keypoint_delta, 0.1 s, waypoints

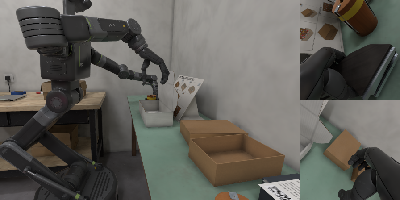R 18 68 706, 0 100 0, 99 0 16, 62, tips 15 8 124, 21 85 125, 4 86 125, -12 86 122, -27 88 109. L 72 327 1427, 11 99 3, -35 1 94, 46, tips 15 -15 124, 21 -77 126, 4 -77 126, -12 -75 122, -28 -90 109. Base. Camera 343, 1 21 98, 100 -2 0

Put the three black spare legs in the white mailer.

R500500501505500501496500499t500500500i500500501m500500500r500500500l500500500 L499503501508500477490501528t502474494i500514497m500508499r500504499l500501500
